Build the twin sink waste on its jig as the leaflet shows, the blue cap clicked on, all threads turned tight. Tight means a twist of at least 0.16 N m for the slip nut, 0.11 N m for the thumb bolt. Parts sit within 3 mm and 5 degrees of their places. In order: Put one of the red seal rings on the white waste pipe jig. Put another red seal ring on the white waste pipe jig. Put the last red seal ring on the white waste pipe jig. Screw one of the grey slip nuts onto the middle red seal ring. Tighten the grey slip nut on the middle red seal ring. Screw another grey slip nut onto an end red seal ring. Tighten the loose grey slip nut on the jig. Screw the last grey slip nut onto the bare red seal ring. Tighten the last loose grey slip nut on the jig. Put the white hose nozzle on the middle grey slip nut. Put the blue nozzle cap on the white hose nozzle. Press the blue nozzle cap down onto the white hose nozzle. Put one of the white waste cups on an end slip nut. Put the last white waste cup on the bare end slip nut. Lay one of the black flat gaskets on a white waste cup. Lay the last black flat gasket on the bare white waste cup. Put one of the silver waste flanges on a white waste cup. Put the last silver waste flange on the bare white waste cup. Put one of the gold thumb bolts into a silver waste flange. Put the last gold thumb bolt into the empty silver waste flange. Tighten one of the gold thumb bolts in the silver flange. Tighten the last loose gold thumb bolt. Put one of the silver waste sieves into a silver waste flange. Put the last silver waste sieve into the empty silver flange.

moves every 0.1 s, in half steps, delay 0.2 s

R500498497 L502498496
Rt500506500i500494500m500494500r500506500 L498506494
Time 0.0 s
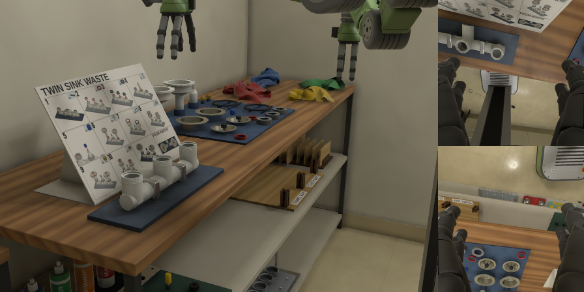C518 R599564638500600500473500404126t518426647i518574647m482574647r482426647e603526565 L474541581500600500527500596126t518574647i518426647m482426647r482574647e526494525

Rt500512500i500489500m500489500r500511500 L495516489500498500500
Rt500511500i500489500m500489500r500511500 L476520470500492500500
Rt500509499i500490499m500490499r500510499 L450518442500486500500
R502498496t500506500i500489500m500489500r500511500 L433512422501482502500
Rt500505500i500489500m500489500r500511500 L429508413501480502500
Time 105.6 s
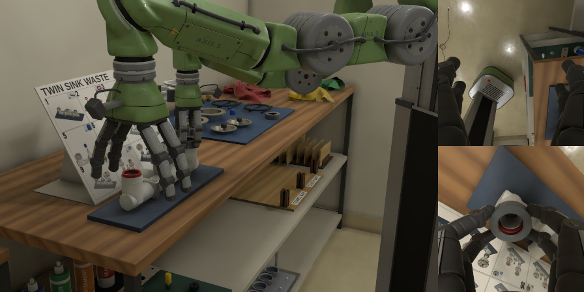C518 R481597566499600500501500400039t519472646i518527646m482527646r482472646e555557580 L471570429500600500418500557126t518574647i518426647m482426647r482574647e541522460

R503502501498610501500
R503502501499610498500
R503502501499610498500
R503502501500610500500
R503502501500610500500
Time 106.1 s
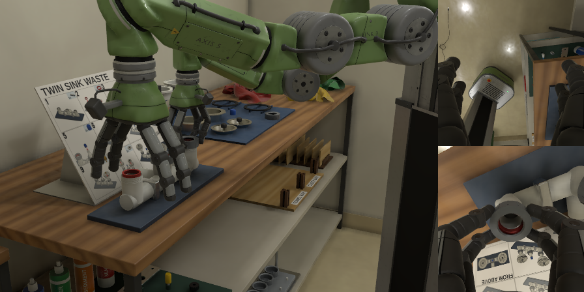C518 R481597566500600500415500447039t519473646i518527646m482527646r482472646e553561579 L471570429500600500418500557126t518574647i518426647m482426647r482574647e541522460

R503502501498606501500
R503502501498586501500
R503502501500562500500t500507498i501489497m501489497r501512497
R503502501500536500500t500502499i500496499m500496499r500504499
Rt500499500i500501500m500501500r500499500
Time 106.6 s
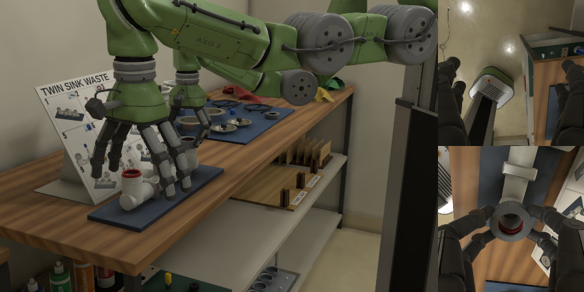C518 R481597566499600500406499533039t519472646i518527646m482527646r482472646e552563579 L471570429500600500418500557126t518574647i518426647m482426647r482574647e541522460

R503500501500498500500t500499500i500501500m500501500r500499500
R503500501500486500500t500498500i500502500m500502500r500498500
R503500501500462500500t500498500i500502500m500502500r500498500
R503500501500436500500t500495500i500506500m500505500r500495500
R503498501500414500500m500505500
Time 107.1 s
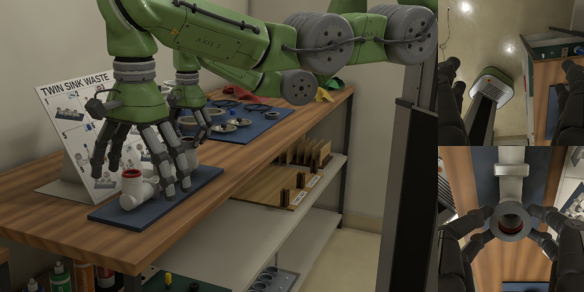C518 R481597566499600500406499535044t519470646i518530646m482530646r482470646e553563579 L471570429500600500418500557126t518574647i518426647m482426647r482574647e541522460

R503498501500402500500t500497501m500504501
R503498501500396500500t500498501r500498501
R503498501500396500500
R503500501500396500500
R500498500500396500500
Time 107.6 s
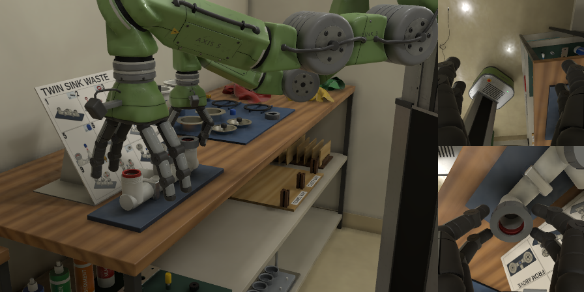C518 R481597566500600500412500452054t519465647i518535646m482535647r482465646e554559580 L471570429500600500418500557126t518574647i518426647m482426647r482574647e541522460

R502498499500396500500
R503498501501396502500
R503500501501396502500
R503498501500396500500
R502498499502396499500
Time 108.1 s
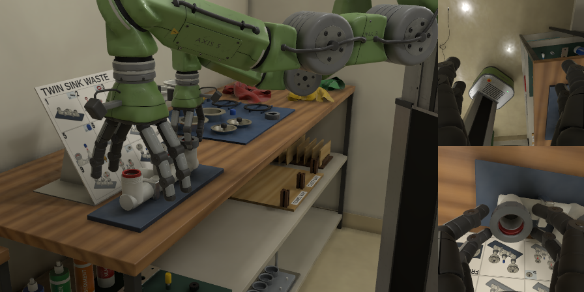C518 R481597566500600500491500400055t519465647i518535646m482535647r482464647e555555580 L471570429500600500418500557126t518574647i518426647m482426647r482574647e541522460

R501498502502396499500
R503500501500396500500
R503498501500396500500
R503500501500396500500
R502498499500396500500
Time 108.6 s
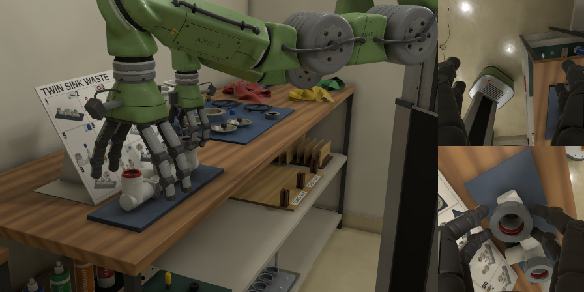C518 R481597566500600500577500437055t519465647i518535646m482535647r482464647e556551580 L471570429500600500418500557126t518574647i518426647m482426647r482574647e541522460

R503498501500396500500
R503498501500396500500
R503500501500396500500
R503500501500396500500
R502498499498396501500
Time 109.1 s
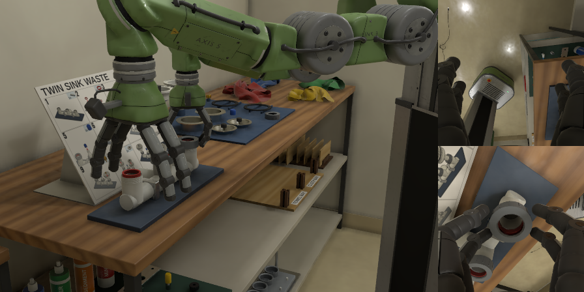C518 R481597566500600500596500529055t519465647i518535646m482535647r482464647e557546580 L471570429500600500418500557126t518574647i518426647m482426647r482574647e541522460

R502498499498396501500e498498501
R503498501501396502500
R501498502501396502500e497500499
R501498502500396500500e496500499
R503500501500398500500
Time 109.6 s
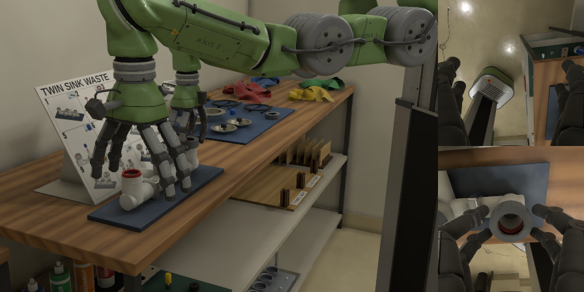C518 R481597566500600500529500596055t519465647i518535646m482535647r482464647e557545580 L471570429500600500418500557126t518574647i518426647m482426647r482574647e541522460

R503498501500412500500
R503500501500432500500t500503500i500498501m500497500r500503500e496496499
R502498499500456500500t500505500i500496501m500495500r500505500
R503500501500476500500t500505500i500495500m500495500r500505500
Rt500505500i500495500m500495500r500505500e496506499 Le497496499
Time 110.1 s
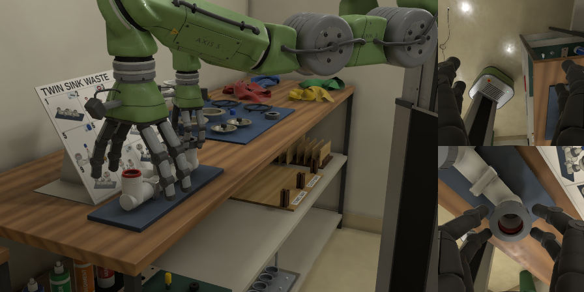C518 R481597566500600500453500588053t519466647i518534647m482534647r482466647e557543580 L471570429500600500418500557126t518574647i518426647m482426647r482574647e541523460

R503498501500498500500t500505500i500495500m500495500r500505500
Rt500502500i500498500m500498500r500502500
Rt500505498i500492498m500492498r500508498
R503500501500504500500t500510497i500486496m500486496r500514496
R503498501500522500500t500512496i500483495m500483495r500516495
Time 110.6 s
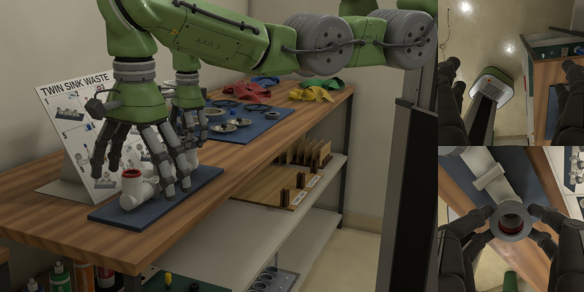C518 R481597566500600500447500585043t519471647i518530647m482529647r482471647e557544580 L471570429500600500418500557126t518574647i518426647m482426647r482574647e541522460

R502498499500546500500
R502498499500574500500i500485496m500485496
R503498501500596500500
R501498502501606502500
R501498502501608502500
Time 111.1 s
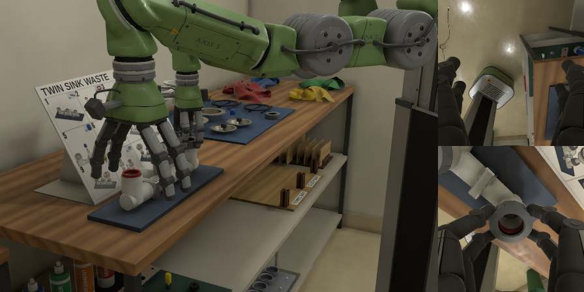C518 R481597566500600500486500599039t519472646i518528646m482527646r482473646e557547580 L471570429500600500418500557126t518574647i518426647m482426647r482574647e541522460

R501496502498608501500
R501498502498608501500
R501498502500606500500
R503496501500608500500
R503498501500608500500
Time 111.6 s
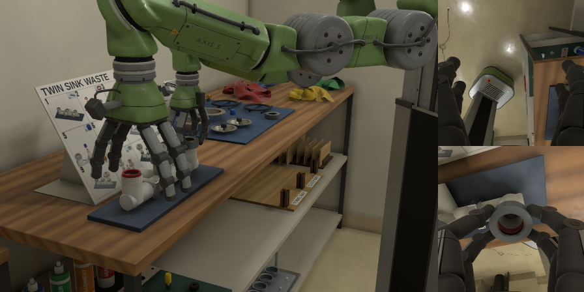C518 R481598566500600500576500564039t519472646i518528646m482527646r482473646e556552580 L471570429500600500418500557126t518574647i518426647m482426647r482574647e541522460

R501498502500608500500
R503498501500608500500
R503498503500606500500
R503498503500608500500
R503498503500608500500e496504499
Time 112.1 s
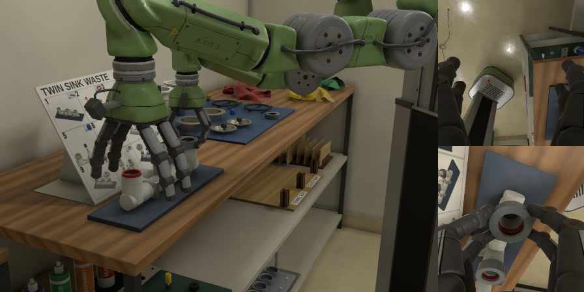C518 R481598566500600500598500479039t519472646i518527646m482527646r482473646e555556580 L471570429500600500418500557126t518574647i518426647m482426647r482574647e541522460

R503498501500608500500e497496499
R503498503500608500500e497496499
R503496503500608500500
R503498501500608500500e494502500
R503498501500608500500e496498499
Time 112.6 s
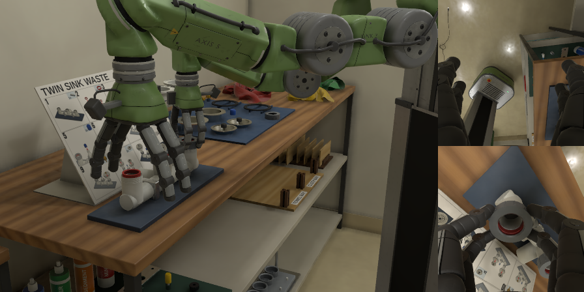C518 R481598566500600500534500406039t519473646i518528646m482527646r482473646e554558580 L471570429500600500418500557126t518574647i518426647m482426647r482574647e541522460

R504496501500608500500e496498499
R504498501500608500500e496500499
R503498501500608500500e496498501
R504496501500608500500e496496501
R504496501500608500500
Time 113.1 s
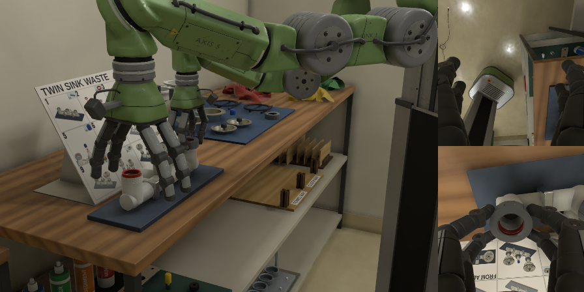C518 R481598566500600500431500427039t519473646i518528646m482527646r482473646e554558580 L471570429500600500418500557126t518574647i518426647m482426647r482574647e541522460

R503498501500608500500
R503496501500604500500
R503496501500584500500
R502498499500560500500t499507498i500488497m500488497r500511497
R502496499501534502500t500502499i500496499m500496499r500504499
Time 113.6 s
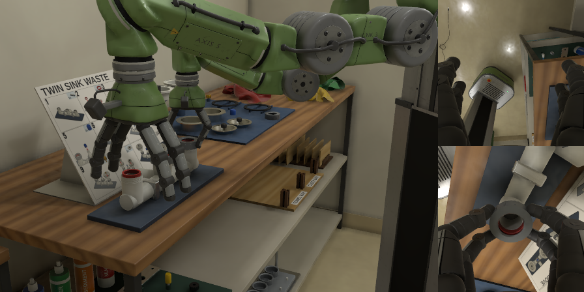C518 R481598566500600500401500516039t519473646i518528646m482527646r482473646e553561579 L471570429500600500418500557126t518574647i518426647m482426647r482574647e541522460

R503496501500514500500t500499500i500501500m500501500r500499500
R503498501500498500500t500499500i500501500m500501500r500499500
R502498499500484500500t500499500i500502500m500502500r500498500
R502498499500460500500t500498500i500502500m500502500r500498500
R503498501500434500500t500495500i500505500m500507500r500494500
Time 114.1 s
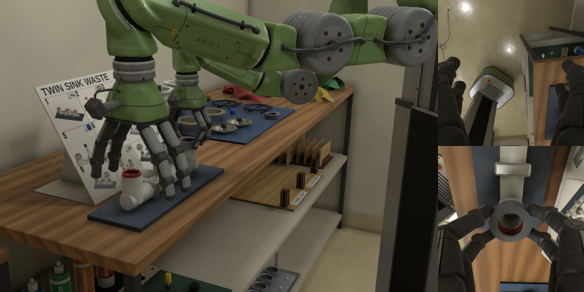C518 R481598566500600500406500535043t519471646i518529646m482529646r482471646e553562579 L471570429500600500418500557126t518574647i518426647m482426647r482574647e541522460

R503498501500414500500t499494500i500505500m500507500r500494500
R503498501500402500500t499496500m500505500r500496500
R503500501500396500500
R503498501500396500500
R503498501500396500500
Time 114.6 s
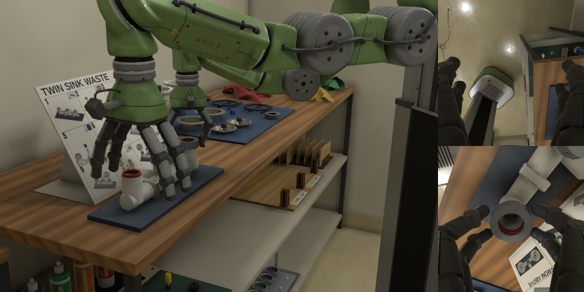C518 R481598566500600500407500464054t519465646i518535646m482536646r482465646e554559580 L471570429500600500418500557126t518574647i518426647m482426647r482574647e541522460

R502498499500396500500
R500498500500396500500
R503500501500396500500
R503500501500396500500
R503498501500398500500
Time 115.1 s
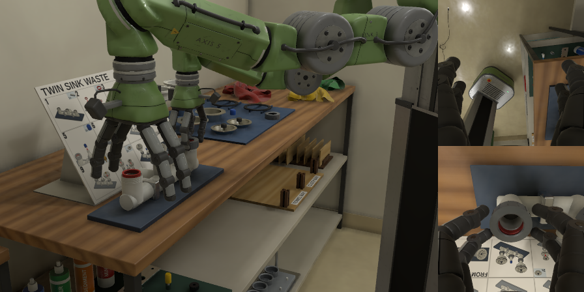C518 R481598566500600500468500405054t518465646i518535646m482536646r482465646e555555580 L471570429500600500418500557126t518574647i518426647m482426647r482574647e541522460

R503498501500396500500
R503498501501396502500
R503500501501396502500
R502498499500396500500
R502498499502396499500
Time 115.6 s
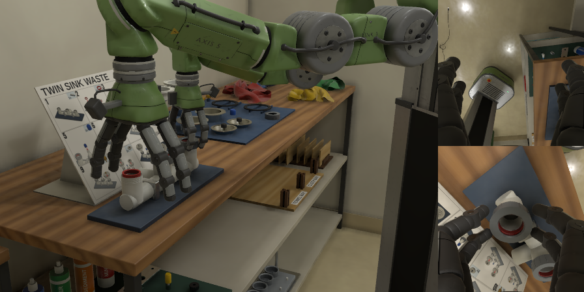C518 R481598566499600500568500427055t518465646i518535646m482536646r482465646e556551580 L471570429500600500418500557126t518574647i518426647m482426647r482574647e541522460

R501498502500396500500
R503500501500396500500
R503498501500396500500
R502498499500396500500
R501498502501396502500
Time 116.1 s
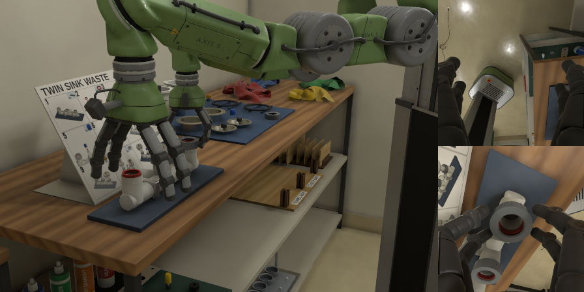C518 R481598566500600500600500506055t518465646i518535646m482536646r482465646e557547580 L471570429500600500418500557126t518574647i518426647m482426647r482574647e541522460

R503500501500396500500e500498500
R503498501500396500500
R501498502500396500500e496504499 Le497496499
R503498501500396500500e496506499
R502498499500396500500
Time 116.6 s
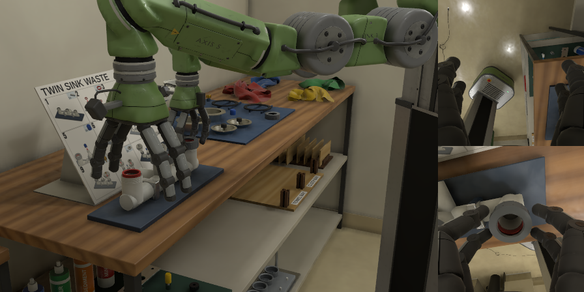C518 R481598566500600500542500591055t518465646i518535646m482536646r482465646e557545580 L471570429500600500418500557126t518574647i518426647m482426647r482574647e541522460

R502498499500398500500
R503500501500414500500
R503500501500432500500t500502500i500498500m500497500r500502500
R503498501500456500500t500504500i500495500m500495500r500505500
R503498501500476500500
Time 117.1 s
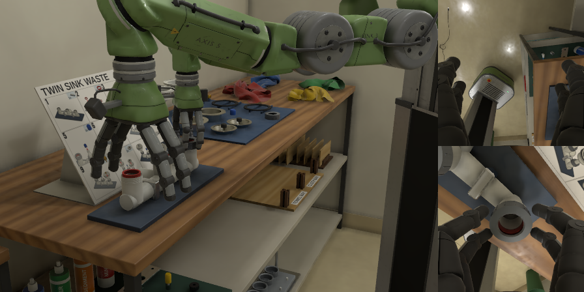C518 R481598566500600500457500590054t518465646i518535646m482536646r482465646e557542580 L471570429500600500418500557126t518574647i518426647m482426647r482574647e541522460

Rt500504500i500495500m500495500r500505500
R503500501500498500500t500504500i500495500m500495500r500505500
Rt500504500m500495500
Rt500499500i500499500m500499500r500500501
R503498501500504500500t500503500i500493499m500494499r500506499
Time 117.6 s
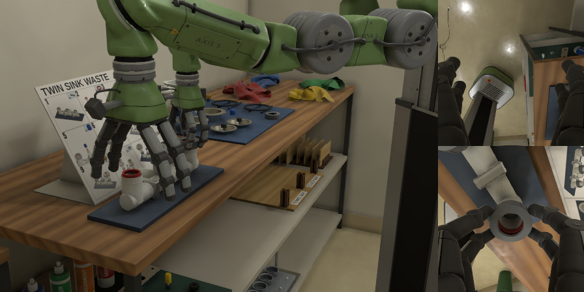C518 R481598566500600500442500582043t518470646i518530647m482529647r482471646e557542580 L471570429500600500418500557126t518574647i518426647m482426647r482574647e541522460

R503500501498522501500t500508499i500487497m500487497r500513497
R502500499498544501500t500512497i500483495m500483495r500517495
R502498499500574500500
R502498499500596500500
R502498499500606500500
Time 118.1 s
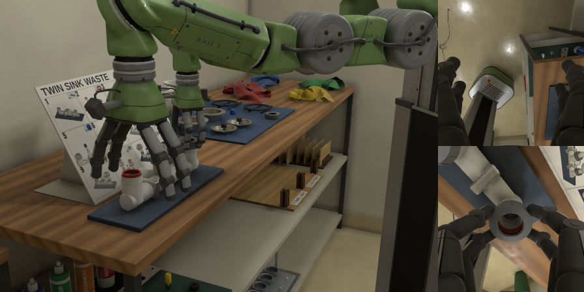C518 R481598566500600500471500596040t519472646i518528646m482527646r482473646e557544580 L471570429500600500418500557126t518574647i518426647m482426647r482574647e541522460

R501498502500608500500i500484496
R501498502500608500500
R501498502500608500500
R501498502500608500500
R501498502500608500500
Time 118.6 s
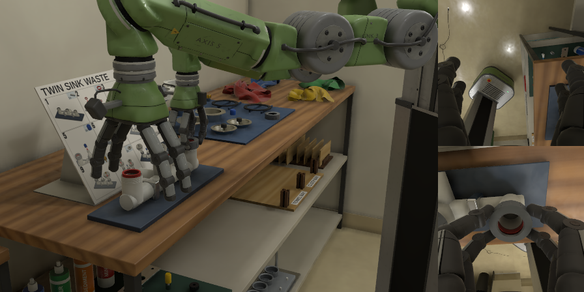C518 R481598566500600500565500576040t519472646i518528646m482527646r482473646e556549580 L471570429500600500418500557126t518574647i518426647m482426647r482574647e541522460

R501498502501608502500
R501498502501608502500
R501498502500608500500
R501498502500608500500
R503498503500608500500
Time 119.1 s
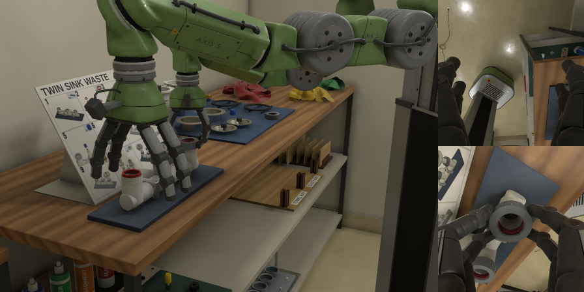C518 R481598566500600500599500485040t519472646i518528646m482527646r482473646e555554580 L471570429500600500418500557126t518574647i518426647m482426647r482574647e541522460

R503498503500608500500
R503498503500608500500
R503498503500608500500e496508499
R503498503498608501500
R503498503500608500500e496502499
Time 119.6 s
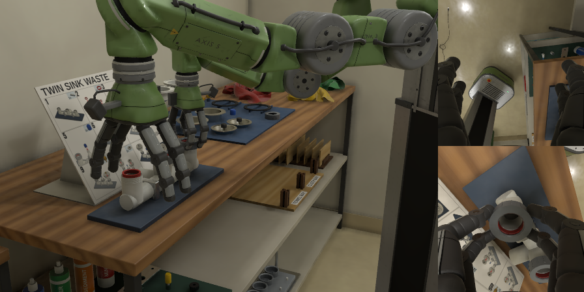C518 R481598566500600500539500408040t519472646i518528646m482527646r482473646e554558580 L471570429500600500418500557126t518574647i518426647m482426647r482574647e541522460

R503498501500608500500e496496499
R503498501500608500500e496498499
R505498503500608500500e496500499
R504498501500608500500e496500501
R504498501500608500500e498500501
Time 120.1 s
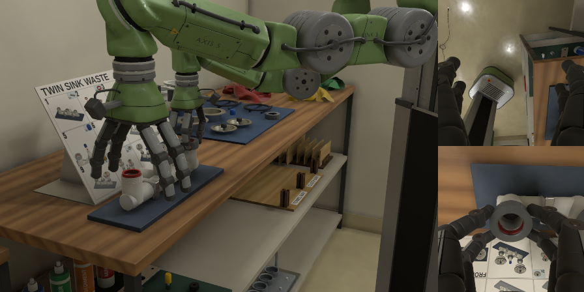C518 R481598566500600500443500418040t519472646i518528646m482527646r482473646e554559580 L471570429500600500418500557126t518574647i518426647m482426647r482574647e541522460

R504498501500608500500e498500501
R503498501500608500500e496498501
R503498501500604500500
R503498501500586500500
R503498501500562500500t500507498i500488497m500489497r500512497
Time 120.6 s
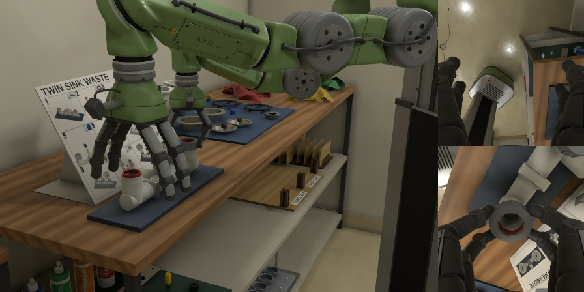C518 R481598566500600500400500495040t519472646i518528646m482527646r482473646e554559580 L471570429500600500418500557126t518574647i518426647m482426647r482574647e541522460

R502498499500534500500t500502499i500496499m500496499r500504499
R502498499501512502500t500499500i500501500m500501500r500499500
R503498501501496502500t500499500i500501500m500501500r500499500
R503498501500484500500t500499500i500502500m500502500r500499500
R502498499499458498500t500498500i500502500m500502500r500498500
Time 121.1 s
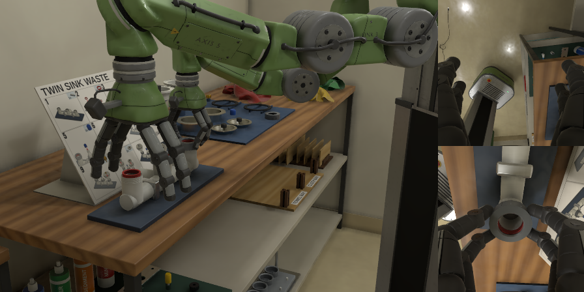C518 R481598566499600500405499532043t519470646i518530646m482528646r482471646e554561579 L471570429500600500418500557126t518574647i518426647m482426647r482574647e541521460

R502498499500432500500t500495500i500505500m500506500r500494500
R503500501500410500500m500506500
R503500501500396500500
R503498501500392500500
R503498501500392500500
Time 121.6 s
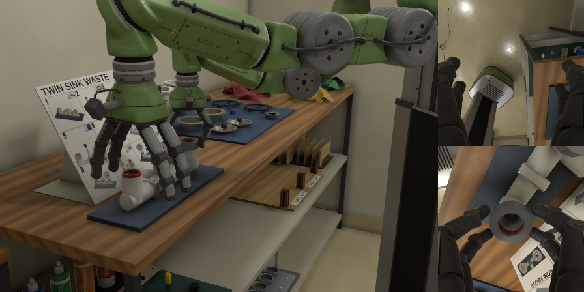C518 R481598566500600500403500476053t519466646i518534646m482534646r482466646e554559580 L471570429500600500418500557126t518574647i518426647m482426647r482574647e541521460

R503498501500390500500
R503500501500390500500
R502500499500390500500
R502498499500390500500
R503498501500392500500
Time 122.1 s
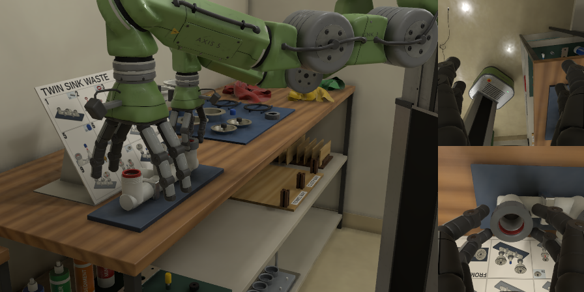C518 R481598566500600500480500402054t519465646i518535646m482535646r482465646e555554580 L471570429500600500418500557126t518574647i518426647m482426647r482574647e541521460

R503498501500392500500
R501498502501390502500
R502498499501390502500
R503500501500392500500
R503498501500390500500
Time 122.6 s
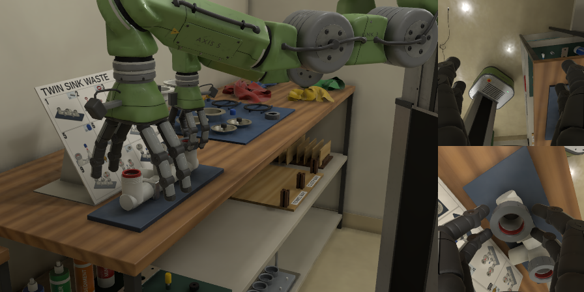C518 R481598566500600500573500432054t519465646i518535646m482535646r482465646e556549580 L471570429500600500418500557126t518574647i518426647m482426647r482574647e541521460

R503498501500390500500
R502498499500390500500
R503500501501390502500
R503500501500390500500e500494500
R503498501500392500500
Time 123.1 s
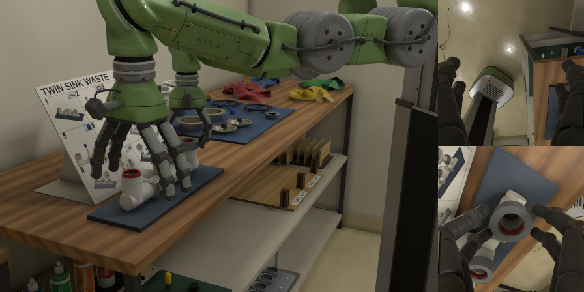C518 R481598566500600500596500528054t519465646i518535646m482535646r482465646e557545580 L471570429500600500418500557126t518574647i518426647m482426647r482574647e541521460

R501496502500392500500e496504499 Le497496499
R503498501500390500500
R502500499500392500500
R502498499500408500500
R503498501501428502500t500502500i500497500m500498500r500503500
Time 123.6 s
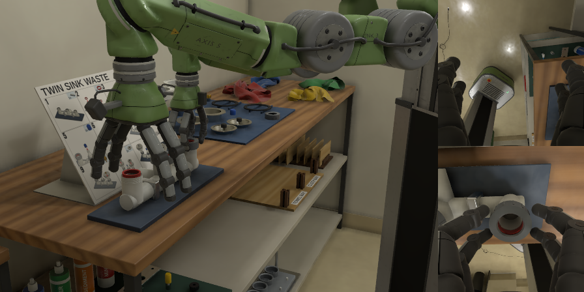C518 R481598566500600500526500596054t519465646i518535646m482535646r482465646e557544580 L471570429500600500418500557126t518574647i518426647m482426647r482574647e541521460

R503500501500454500500t500504500i500495500m500495500r500505500
R503500501500476500500
R501498502500490500500t500504500i500495500m500495500r500505500
Rt500504500i500495500m500495500r500505500
Rt500504500m500495500
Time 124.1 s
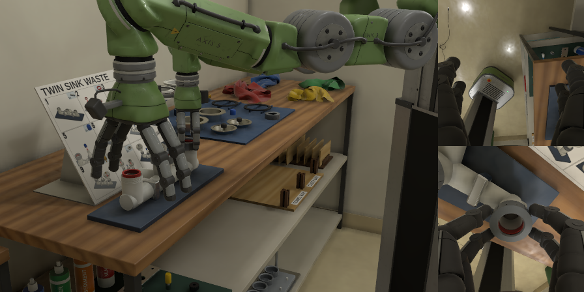C518 R481598566500600500487500599045t519469646i518530646m482531646r482470646e557542580 L471570429500600500418500557126t518574647i518426647m482426647r482574647e541521460

Rt500499500i500499500m500499500r500501500e497524499
Rt500504499i500493498m500494498r500507498e497524499
Rt500508498i500486496m500488497r500514496
Rt500512497i500483495m500484496r500518495
R502498499500504500500
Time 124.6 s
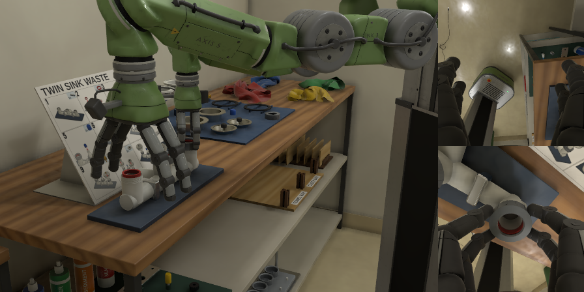C518 R481598566500600500487500599040t519471646i518528646m482527646r482472646e557544580 L471570429500600500418500557126t518574647i518426647m482426647r482574647e541521460

R502498499498520501500
R503498501498542501500r500516496
R503498501500570500500
R502498499500592500500
R502498499501600502500
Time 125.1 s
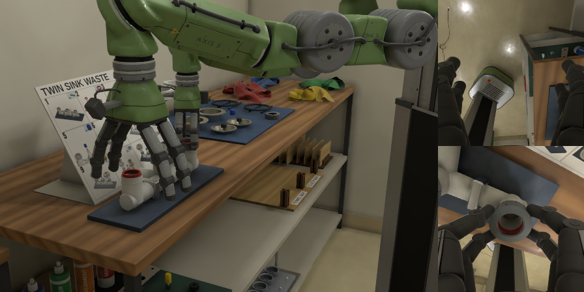C518 R481598566500600500518500598039t519472646i518527646m482526646r482473646e557546580 L471570429500600500418500557126t518574647i518426647m482426647r482574647e541521460

R501498502500602500500
R501498502500602500500
R501498502500602500500
R501498502500602500500
R501498502500602500500
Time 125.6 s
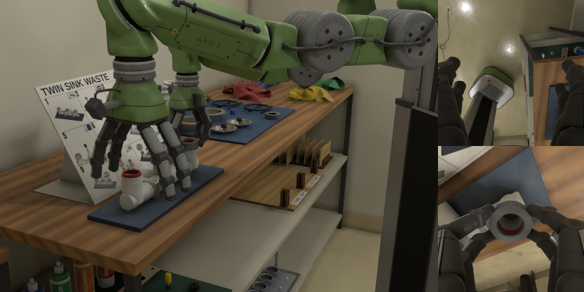C518 R481598566500600500590500543039t519472646i518527646m482527646r482473646e556551580 L471570429500600500418500557126t518574647i518426647m482426647r482574647e541521460

R503496501500602500500
R503496501500602500500
R503498501500602500500
R503496501500602500500
R503496501500602500500
